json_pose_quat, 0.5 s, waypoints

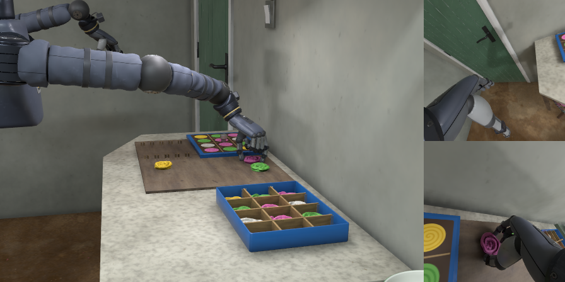R 721 -114 23, 1 0 -100, 76 -65 1, 32, tips 15 14 124, 15 78 125, 6 44 70, -10 40 62, -21 39 56. L 380 480 265, 0 0 -100, -88 -48 0, 96, tips 15 12 123, 21 -106 124, 4 -106 125, -13 -107 122, -28 -104 102. Base. Camera 148 -1454 436, 31 92 -24, 95 -32 0
{"right": {"position": [0.721, -0.114, 0.023], "rotation": [0.002, 0.908, 0.420, 0.003], "gripper": 0.032, "thumb": [0.015, 0.014, 0.124], "index": [0.015, 0.078, 0.125], "middle": [0.006, 0.044, 0.070], "ring": [-0.010, 0.040, 0.062], "little": [-0.021, 0.039, 0.056]}, "left": {"position": [0.380, 0.480, 0.265], "rotation": [0.002, 0.860, -0.511, 0.000], "gripper": 0.096, "thumb": [0.015, 0.012, 0.123], "index": [0.021, -0.106, 0.124], "middle": [0.004, -0.106, 0.125], "ring": [-0.013, -0.107, 0.122], "little": [-0.028, -0.104, 0.102]}, "base": [0.000, 0.000, 0.000]}

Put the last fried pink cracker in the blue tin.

{"right": {"position": [0.721, -0.115, 0.035], "gripper": 0.017, "thumb": [0.015, 0.027, 0.123], "index": [0.016, 0.066, 0.124], "middle": [0.006, 0.044, 0.065], "ring": [-0.010, 0.041, 0.057], "little": [-0.021, 0.040, 0.053]}, "left": {"position": [0.380, 0.479, 0.265]}}
